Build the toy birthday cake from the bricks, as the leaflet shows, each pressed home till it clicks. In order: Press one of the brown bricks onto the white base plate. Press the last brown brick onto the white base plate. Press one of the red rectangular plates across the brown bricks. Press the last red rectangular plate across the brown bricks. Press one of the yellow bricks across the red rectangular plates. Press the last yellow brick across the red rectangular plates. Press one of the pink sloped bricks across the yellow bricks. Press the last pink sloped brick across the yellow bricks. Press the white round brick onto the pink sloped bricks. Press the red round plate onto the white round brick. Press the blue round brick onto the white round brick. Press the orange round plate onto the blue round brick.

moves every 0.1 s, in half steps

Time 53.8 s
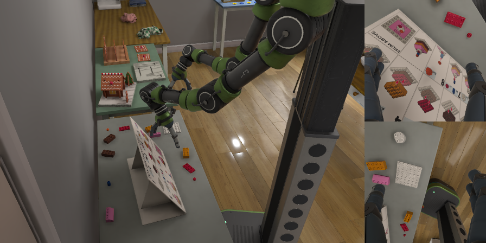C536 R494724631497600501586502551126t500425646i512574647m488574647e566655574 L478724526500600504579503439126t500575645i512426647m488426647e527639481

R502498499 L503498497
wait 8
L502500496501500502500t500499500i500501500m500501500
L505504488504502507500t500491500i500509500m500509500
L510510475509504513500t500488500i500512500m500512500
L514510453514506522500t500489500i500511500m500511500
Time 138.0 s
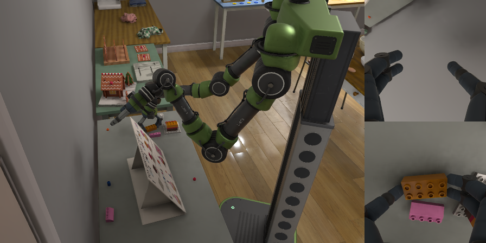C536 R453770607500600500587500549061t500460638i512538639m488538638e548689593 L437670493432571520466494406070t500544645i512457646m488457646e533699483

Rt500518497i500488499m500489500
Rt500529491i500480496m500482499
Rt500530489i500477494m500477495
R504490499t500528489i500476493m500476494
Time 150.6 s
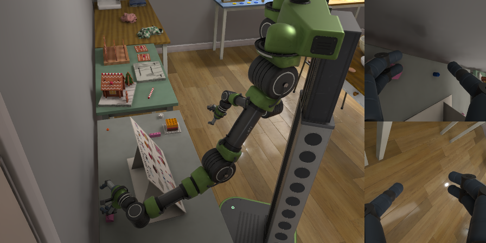C536 R547787660466571562523442578071t500456645i512544646m488544646e608708568 L416751461431558543484429569070t500544644i512457646m488457645e532698455

hold
L501510502
L501522502
L501528502
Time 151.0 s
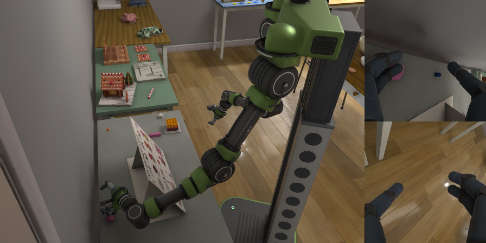C536 R547787660466571562523442578071t500456645i512544646m488544646e607708568 L416753461431558543484429569070t500544644i512457646m488457645e531698455

L501528502
L501522502
L502514499
L508508493
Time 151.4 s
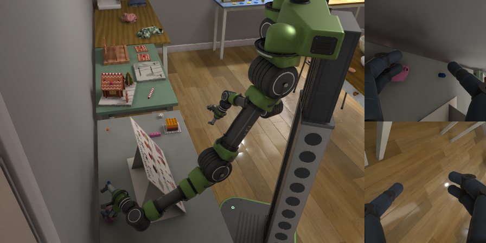C536 R546787660466571562523442578071t500456645i512544646m488544646e607708568 L416757461431558543484429569070t500544644i512457646m488458645e528696454

L514504488
L526500475
L536498463m500498501
L547498451
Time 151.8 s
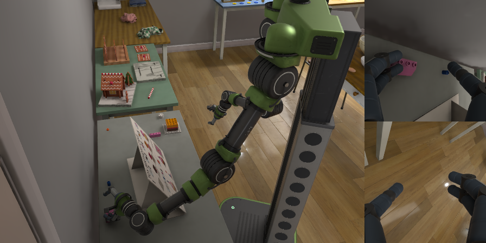C536 R547787660466571562523442578071t500456645i512544646m488544646e607708568 L420757458431558543484429569070t500544644i512457646m488457645e531697453

L553498443
L558498439
L559498437
L559498437
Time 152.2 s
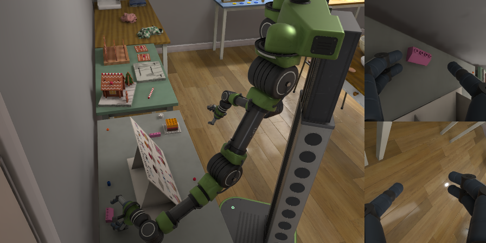C536 R547787660466571562523442578071t500456645i512544646m488544646e607708568 L429757447431558543484429569070t500544644i512457646m488457646e537699451

L558498439
L558498439
L559500440
L559498437
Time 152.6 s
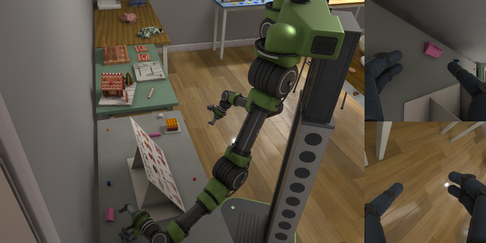C536 R547787660466571562523442578071t500456645i512544646m488544646e607708568 L440757435431557543484429569070t500544644i512457646m488457646e542700448

L559498437
L559498437
L558498439
L555498444
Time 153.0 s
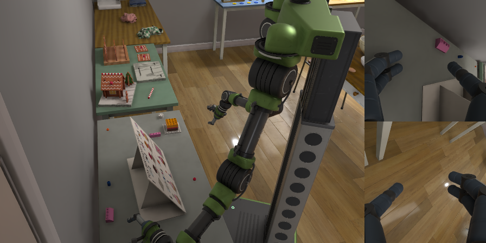C536 R547787660466571562523442578071t500456645i512544646m488544646e607708568 L451757424431557543484429569070t500544644i512457646m488457646e545701444

L549498449
L536498463
L524496476
L512480489
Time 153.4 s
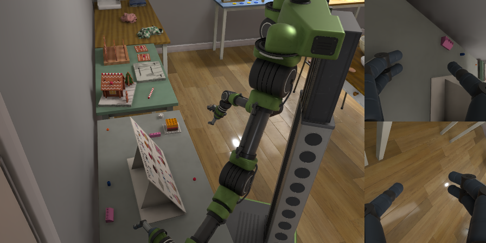C536 R547787660466571562523442578071t500456645i512544646m488544646e607708568 L456757417431558543484429569070t500544644i512457646m488457646e547700441

L506464498
L503466500
hold
L503492500
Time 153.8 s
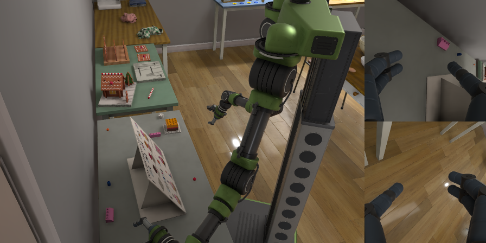C536 R547787660466571562523442578071t500456645i512544646m488544646e607708568 L457752417431558543484429569070t500544644i512457646m488457646e548701443

hold
hold
L482498521
L460498543
L437498568
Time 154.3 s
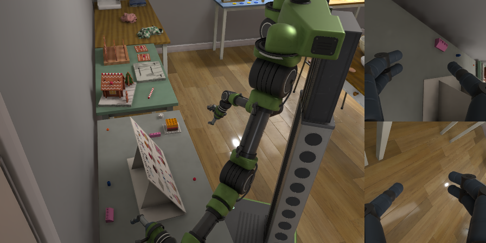C536 R547787660466571562523442578071t500456645i512544646m488544646e607708568 L452752421431558543484429569070t500544644i512457646m488457646e548701444

L422498584
L414498594
L410498598
L410496598
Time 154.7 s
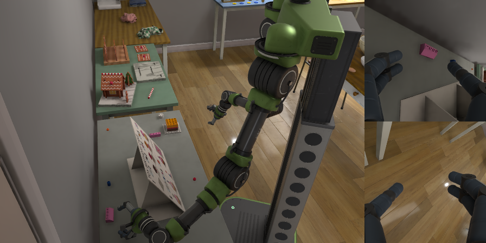C536 R546787660466571562523442578071t500456645i512544646m488544646e607708568 L437753437431558544484429569070t500544644i512457646m488457646e543701449

L410496598
L414498594
L419500587
L433504575
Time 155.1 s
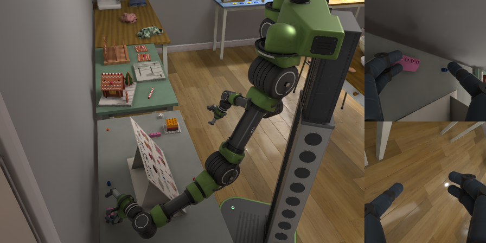C536 R546787660466571562523442578071t500456645i512544646m488544646e607708568 L423753452431558544484429569070t500544644i512457646m488457646e535699452

L445504562
L463510543
L478514527
L491516511
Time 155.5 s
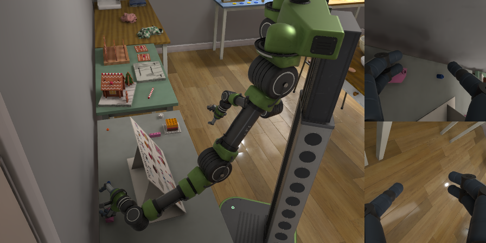C536 R546787660466571562523442578071t500456645i512544646m488544646e607708568 L415754461431558543484429569070t500544644i512457646m488457646e528696453

L498516504
L500512500
L503510500
hold
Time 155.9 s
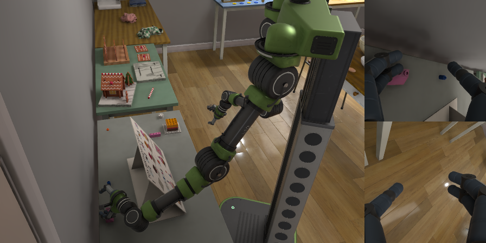C536 R547787660466571562523442578071t500456645i512544646m488544646e607708568 L414757461431558543484429569070t500544644i512457646m488458646e525694453

hold
Lm500498500
R500498500
Lm500497499
hold
L504500499m500496500
L509500495m500495500
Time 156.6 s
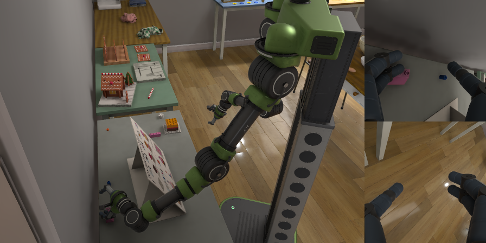C536 R546787660466571562523442578071t500456645i512544646m488544646e608708568 L415757461431558543484429569069t500544644i512457646m488459645e525694452

L515500487
L523502480m500494500
L530502471
L538502461m500493501
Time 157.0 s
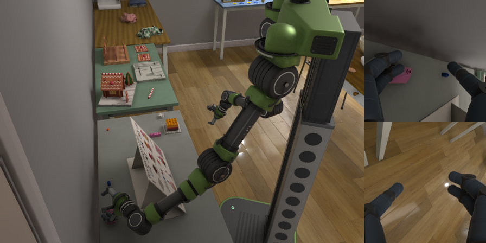C536 R546787660466571562523442578071t500456645i512544646m488544646e608708568 L418758457431558543484429569069t500544644i512457646m488460645e528695452

L547500451
L555502441m500492501
L562502435
L565502432m500491500
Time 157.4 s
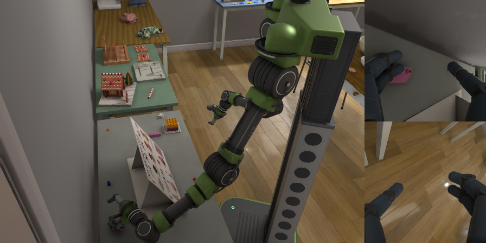C536 R546787660466571562523443578071t500456645i512544646m488544646e608708568 L427757447431557543485429569069t500544644i512457646m488459645e534698450

L568502429
L571502427m500491500
L573502425m500491500
L571502427m500491500
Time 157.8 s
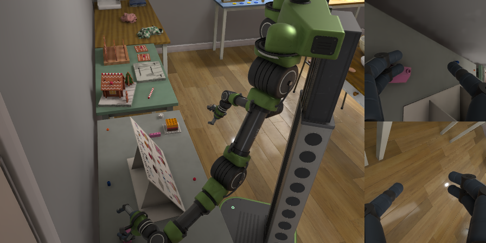C536 R546787660466571562523443578071t500456645i512544646m488544646e608708568 L439757434431557543485429569069t500544644i512457646m488459645e540700447

L569502427m500490500
L567504428
L562504435m500490500
L558504441
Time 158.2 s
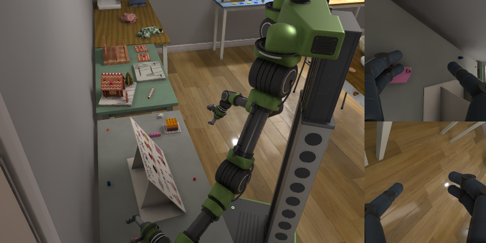C536 R546787660466571562523443578071t500456645i512544646m488544646e608708568 L450757422430557543485429569069t500544644i512457646m488459645e544699443

L547502453m500489500
L536500466
L523484480m500488500
L511468491
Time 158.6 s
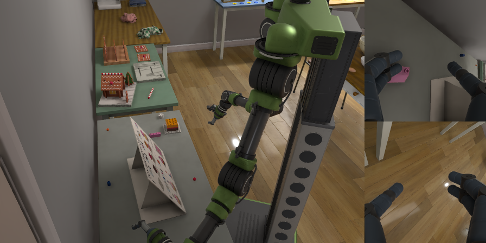C536 R546787660466571562523442578071t500456645i512544646m488544646e607708568 L455757417431558543484429569071t500544644i512457646m488455646e546699440

L504468499
L503478500m500503500
Lm500508500
Lm500509500
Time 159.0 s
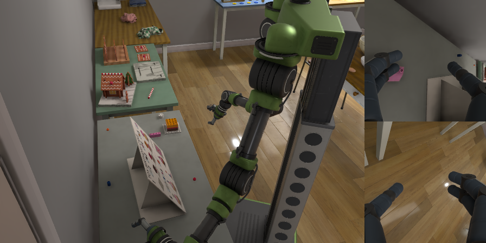C536 R546787660466571562523442578071t500456645i512544646m488544646e608708568 L455753417431558543484429569072t500544644i512457646m488453645e547700442

hold
Lt500499500i500500499m500503499
L503496500495500497500
L503494500486500493500
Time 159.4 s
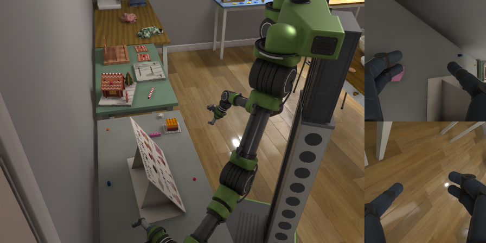C536 R546787660466571562523442578071t500456645i512544646m488544646e608708568 L455753416431559542483431570069t500544644i512457645m488457645e547700442

L501492502475502487500
L501490502468504485500
L504492502464504481500
L504494499464504481500
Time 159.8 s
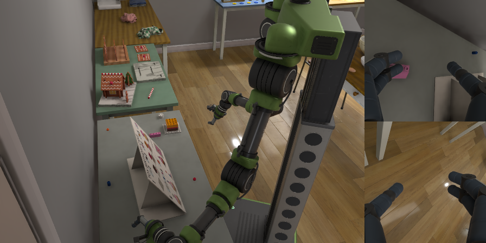C536 R546787660466571562523442578071t500456645i512544646m488544646e608708568 L456752416439573531479447582069t500544644i512457645m488457645e549702447

L504498499465504478500
L506502498466506477500
L509508495468506475500
L512514495468506475500
